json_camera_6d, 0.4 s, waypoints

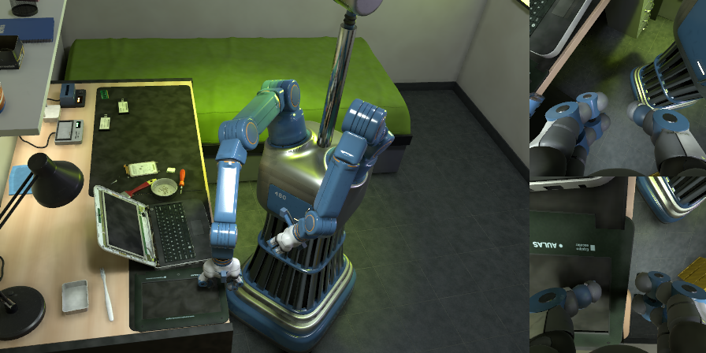R -133 324 1584, -9 74 66, 98 -5 19, 35, tips 0 -30 108, 15 28 109, -15 28 109. L 50 206 1637, -48 34 81, 71 -39 59, 20, tips 0 22 116, 15 -20 117, -15 -20 117. Camera 1324, 9 -74 -67
{"right": {"position": [-0.133, 0.324, 1.584], "rotation": [-0.177, -0.669, 0.722, 0.980, -0.052, 0.192], "gripper": 0.035, "thumb": [0.000, -0.030, 0.108], "index": [0.015, 0.028, 0.109], "middle": [-0.015, 0.028, 0.109]}, "left": {"position": [0.050, 0.206, 1.637], "rotation": [-0.520, -0.853, 0.056, 0.708, -0.393, 0.586], "gripper": 0.020, "thumb": [0.000, 0.022, 0.116], "index": [0.015, -0.020, 0.117], "middle": [-0.015, -0.020, 0.117]}}

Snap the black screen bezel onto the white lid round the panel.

{"right": {"position": [-0.132, 0.326, 1.586], "rotation": [-0.177, -0.668, 0.722, 0.980, -0.052, 0.192], "gripper": 0.029, "thumb": [0.000, -0.026, 0.108], "index": [0.015, 0.024, 0.109], "middle": [-0.015, 0.024, 0.109]}, "left": {"position": [0.050, 0.206, 1.637], "rotation": [-0.520, -0.853, 0.056, 0.708, -0.393, 0.586], "gripper": 0.020, "thumb": [0.000, 0.022, 0.116], "index": [0.015, -0.020, 0.118], "middle": [-0.015, -0.020, 0.117]}}
